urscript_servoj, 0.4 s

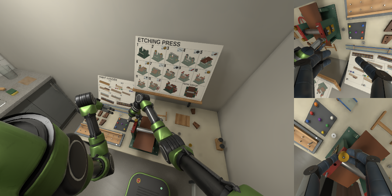R joints -40 37 57 40 -95 90, 492 217 1056, 0 -1 -100, 69 -72 0, 20, tips 0 -20 145, 12 17 147, -12 18 146. L joints 35 4 126 0 -100 -128, 457 401 1174, 32 -40 -86, 24 91 -33, 60, tips 0 39 145, 12 -38 146, -12 -37 146. Torso joints 832. Base. Camera 108 23 1833, 62 17 -77, 26 -97 0
servoj([-0.7009, 0.6434, 0.9901, 0.6953, -1.6593, 1.5636]) # right
rq_move(214) # right
set_thumb([0.000, -0.020, 0.145]) # right
set_index([0.012, 0.017, 0.147]) # right
set_middle([-0.012, 0.018, 0.146]) # right
servoj([0.6171, 0.0668, 2.1946, 0.0023, -1.7510, -2.2298]) # left
rq_move(134) # left
set_thumb([0.000, 0.039, 0.145]) # left
set_index([0.012, -0.038, 0.146]) # left
set_middle([-0.012, -0.037, 0.146]) # left
set_torso([0.832])
set_base([0.000, 0.000, 0.0000])

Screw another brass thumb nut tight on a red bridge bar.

servoj([-0.7017, 0.5737, 1.1059, 0.6854, -1.5228, 1.7987]) # right
rq_move(254) # right
set_thumb([0.000, 0.011, 0.128]) # right
set_index([0.012, -0.006, 0.135]) # right
set_middle([-0.012, -0.006, 0.135]) # right
servoj([0.6172, 0.0657, 2.1966, 0.0024, -1.7517, -2.2299]) # left
set_base([0.000, 0.000, -0.0001])
